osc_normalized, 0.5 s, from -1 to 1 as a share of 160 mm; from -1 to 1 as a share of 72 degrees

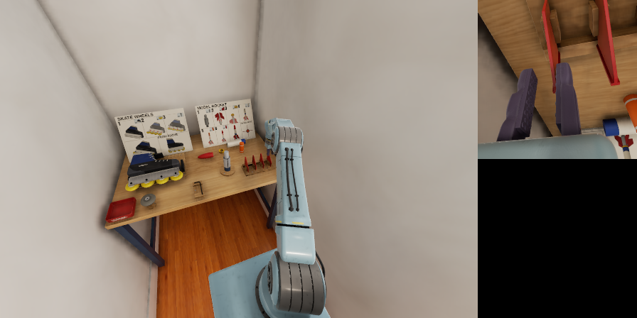R 687 -270 92, -1 0 -100, 0 100 0, 20. Camera 19 158 743, 70 -24 -67, -32 -95 0

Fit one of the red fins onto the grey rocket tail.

[0.000, -0.010, -0.026, 0.000, 0.000, 0.000, 0.99]
